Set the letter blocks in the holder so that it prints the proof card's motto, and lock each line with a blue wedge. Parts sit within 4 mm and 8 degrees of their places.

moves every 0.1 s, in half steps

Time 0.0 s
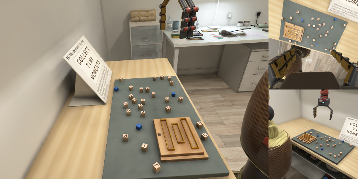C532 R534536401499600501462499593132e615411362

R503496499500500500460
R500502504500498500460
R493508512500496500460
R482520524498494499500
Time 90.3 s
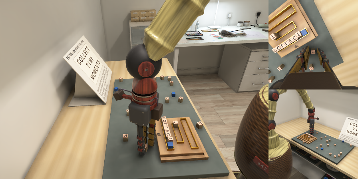C532 R504605337499600500456500410032e576458343

hold
hold
R502496501
hold
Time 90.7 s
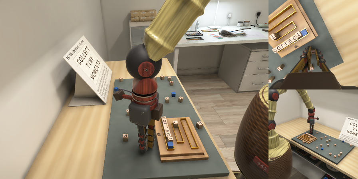C532 R504605337499600500456500410015e576458343

hold
hold
hold
hold
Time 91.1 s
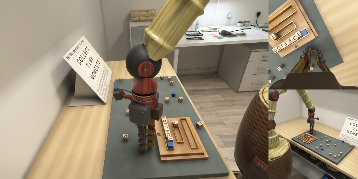C532 R504605337499600500456500410015e576458343

hold
hold
R503468499
R503440499500502500500
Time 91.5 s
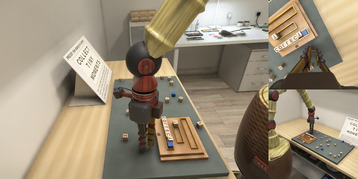C532 R504601337499600500455500410015e577457343

R510428503500510500500
R523440508500520500500
R535464515500534500500
R547484519500546500500
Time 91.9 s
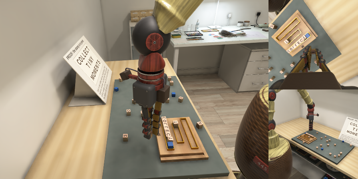C532 R510591339499600500440499420015e585450345

R560498524496560503500
R568498526493568508500
R573498529492574510500
R571496528493572512500
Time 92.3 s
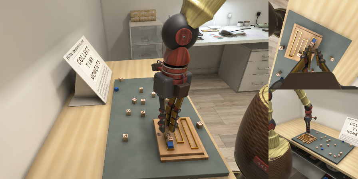C532 R523592345492600497409492459015e597445348

R564498524495566513500
R555498521498556512500
R540500515499540511500
R526502512499526511500
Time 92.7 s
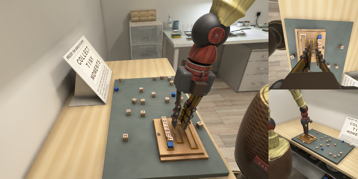C532 R533592349482598499402482494015e608441349

R513502505499514506500
hold
hold
hold
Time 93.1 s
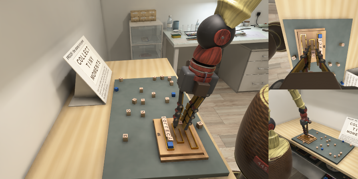C532 R534592349480598500402480498015e610441349

hold
hold
R503498504
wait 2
R502496501501500503500
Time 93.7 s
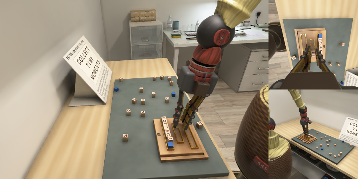C532 R534593350480598500402480498015e610441349

hold
Re484496500
hold
hold
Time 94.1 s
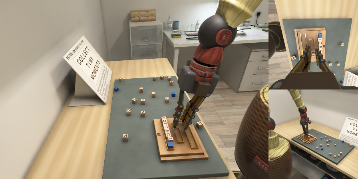C532 R534592349479598500402479497015e610440349

R504512509
R505522516
R503522515
R500514509500502500500
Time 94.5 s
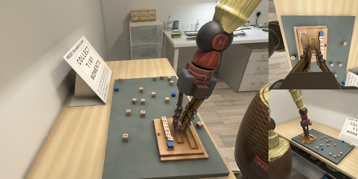C532 R534596352479598500402479497015e607442350

R500508504
R501506503501500498500
R498506504500500491500
R496506503501500482500
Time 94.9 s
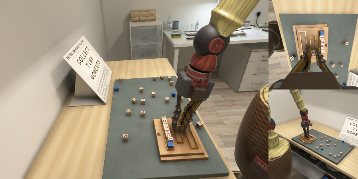C532 R534598352482598500402482498015e604443350

R496504503500500475500
R498502504499500477500
R498500504500500484500
R500500504500500491500
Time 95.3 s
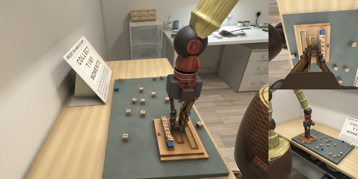C532 R533600353498600500400498498015e596446351

hold
hold
R503498504502500501510
R503498504502500501508
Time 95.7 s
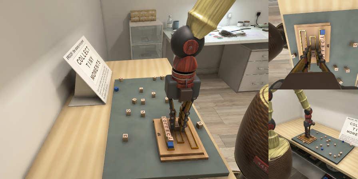C532 R533600353499600500400499498015e595446351

hold
hold
hold
R502496501500500500500
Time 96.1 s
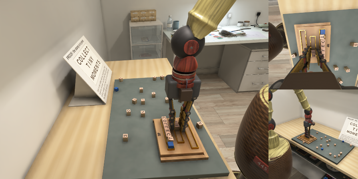C532 R533600353499600501400499498022e595446351

R499494502
R499478502
R502462501500502500509
R509464500500512500500
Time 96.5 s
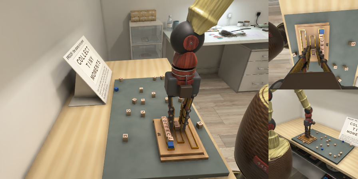C532 R533596354499600500400499498023e598444351

R519480503500522500500
R527492508500540500500
R537494511500554500500
R547494514500570500500
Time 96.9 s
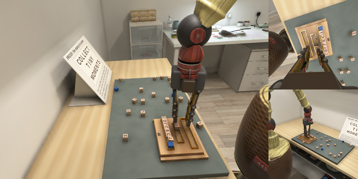C532 R538594355499600500403499525031e603442351

R553494515500582500500
R555496516500586500500
R555500516500586500500
R549502515500576500500
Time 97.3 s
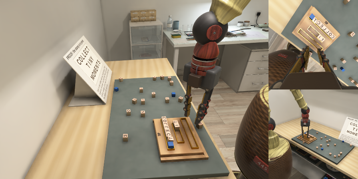C532 R549593358499600500434499575032e610440352

R541502513501564498500
R531504510501548498500
R521504507500532500500
R514504503500516500500
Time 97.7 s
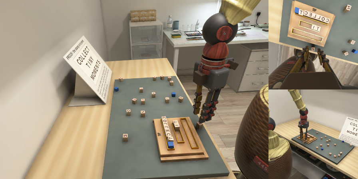C532 R555595361499600500466499594032e614439353

hold
hold
R500496500
hold
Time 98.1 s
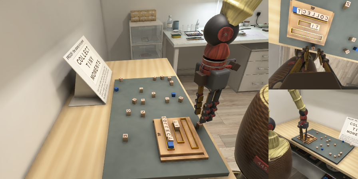C532 R556595361499600500468499595032e614439353

hold
R502504501
R502512501
R502526501
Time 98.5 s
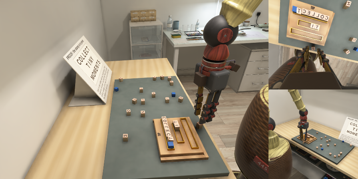C532 R556596361499600500468499595032e612440353

R500534500
R502534501
R502526501
R502516501
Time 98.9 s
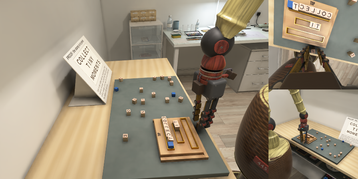C532 R555604361499600500468499595032e606443354

R503508499
R503502499
hold
R502498501
R502498501500500500468
hold
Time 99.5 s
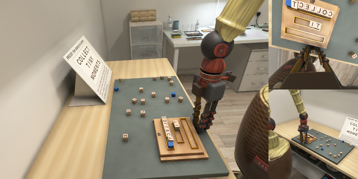C532 R555605361499600500468499595032e604444354

hold
hold
hold
hold
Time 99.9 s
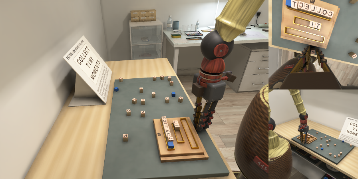C532 R555605361499600500468499595019e604444354

hold
hold
hold
hold
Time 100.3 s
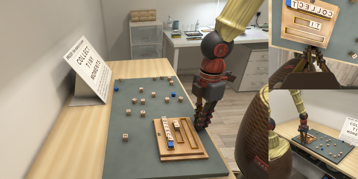C532 R555605361499600500468499595015e604444354

hold
hold
hold
hold
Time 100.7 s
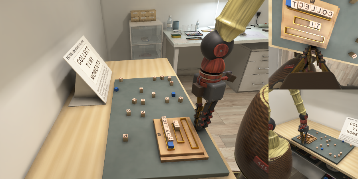C532 R555605361499600500468499595015e604444354

R502468501
R500440500500498500500
R496430495500490500500
R491442491500478500500
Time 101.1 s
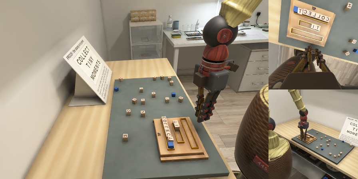C532 R555595360499600501463499593015e612439353

R477466483500460500500
R468486476500446500500
R459498471504430502500
R454498468508418507500
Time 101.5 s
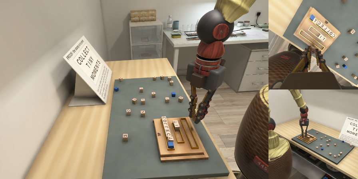C532 R547592355498600502428497569015e612439351

R455498466508414511500
R455496466506416515500
R457496470503424515500
R464498474503436515500
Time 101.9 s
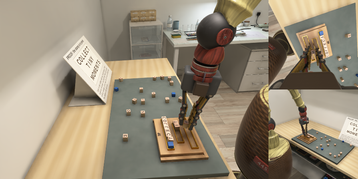C532 R538592348487599503403487518015e609440348

R474500481501452514500
R484502487500468513500
R494500494500484509500
hold
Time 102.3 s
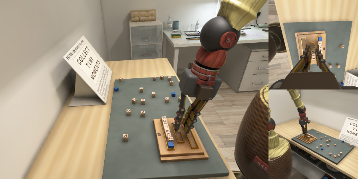C532 R534593346479598500402479498015e610440348

hold
hold
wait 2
R502510508
R503522515
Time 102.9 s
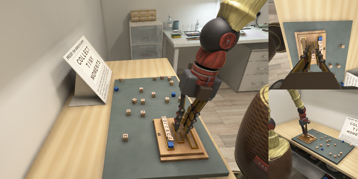C532 R535594347479598500402479498015e609440348

R502522517
R499514511
R502510505
R502508501501500498500
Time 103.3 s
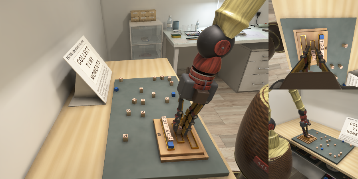C532 R534598349479598500402479498015e605442349

R499506502500500491500
R496504503499500481500
R496504503500500475500
R496502503499500477500
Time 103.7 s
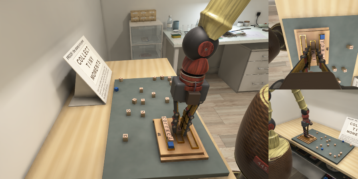C532 R533600349493600501400493498015e599444349

R498500504500500484500
R499500506500500491500
hold
hold
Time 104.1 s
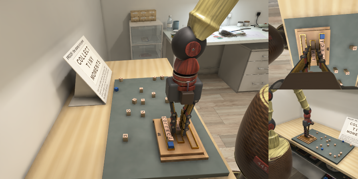C532 R533600349500600500400500498015e595446349

R504500502502500501510
R504500502500500500508
hold
hold
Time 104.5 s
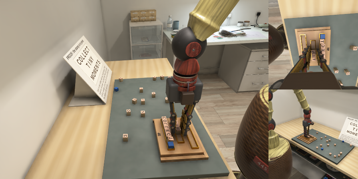C532 R533600349500600500400500498023e594446349

hold
hold
R500492500
R500476500
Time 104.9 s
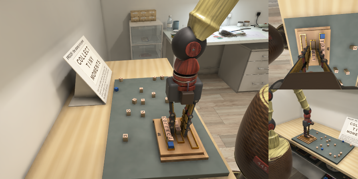C532 R533599350500600500400500498025e595446349

R501460503502502501507
R503466515500508500500
R501480532500518500500
R497490560500532500500
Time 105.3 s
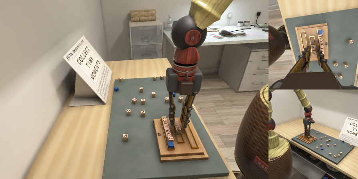C532 R533594354499600501400499507025e598443351

R494490581500546500500
R493488604500558500500
R492484619500568500500
R492486628502572501500
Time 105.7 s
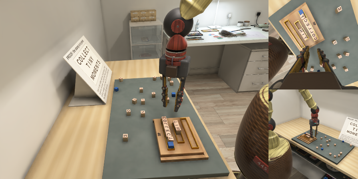C532 R531592376499600499413500549032e598443359

R492490628503572499500
R492494628503572499500
R493498626503572499500
R493502626503572499500
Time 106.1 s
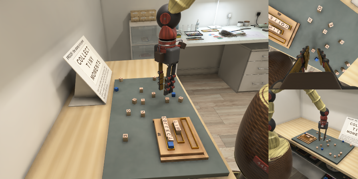C532 R529591403500600499448500586032e595446371

R493504626503572499500
R492508628504572502500
R492510628504572502500
R493514626503572499500
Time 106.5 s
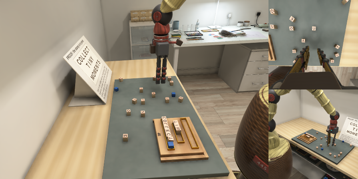C532 R527593430499600499498501600032e591452384

R492518623503572499500
R491518612503564499500
R495514593503554499500
R497510569504540502500
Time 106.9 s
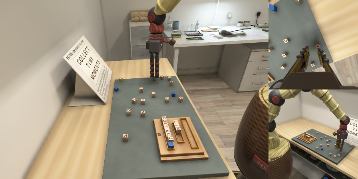C532 R526597452500600499540500592032e587461398

R498506545504526502500
R500500521502514501500
R502498505
hold
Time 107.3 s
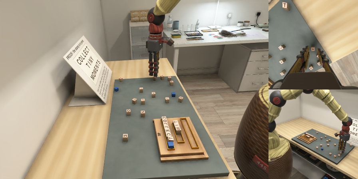C532 R525598456500600500548500587032e586463401

hold
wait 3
R502496496
hold
hold
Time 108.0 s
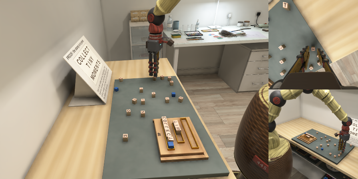C532 R525598456499600500548500588032e586463401

hold
R503502499
R503510499
R504522497
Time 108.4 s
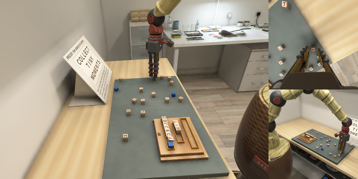C532 R525600456500600500548500588032e586464401

R501528498
R501524498
R503512499
hold
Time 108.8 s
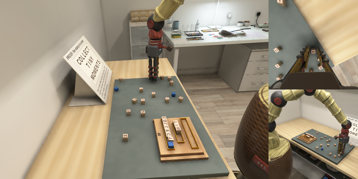C532 R525605456500600500548500588032e584467403

hold
hold
R501498498500500500468
hold
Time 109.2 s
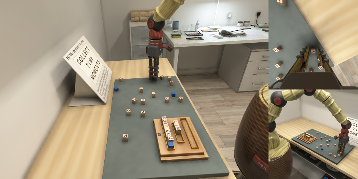C532 R525605456500600500548500588032e584467403

hold
hold
hold
hold
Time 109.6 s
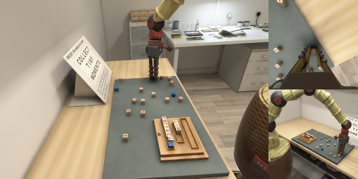C532 R525605456500600500548500588019e584467403

hold
hold
hold
hold
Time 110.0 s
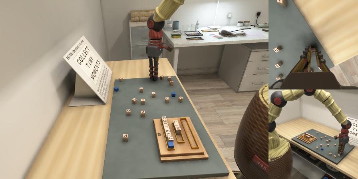C532 R525605456500600500548500588015e584467403

hold
hold
hold
hold
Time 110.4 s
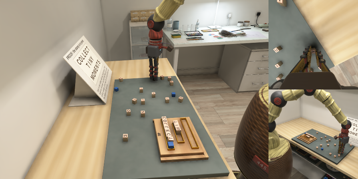C532 R525605456500600500548500588014e584467403

R503470499
R504448497
R503450486500504500500
R505474466500510500500
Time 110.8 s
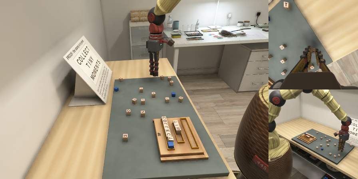C532 R525598454499600500550500587014e586462400

R504486443500516500500
R506486423500520500500
R506480401500526500500
R509476384498530499500
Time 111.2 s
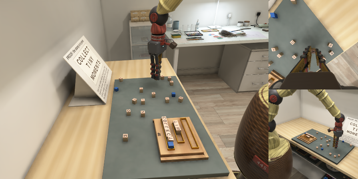C532 R526595437499600501563499577014e589456391

R510476378498532499500
R510478378497532501500
R509482380497532501500
R509484380497532501500
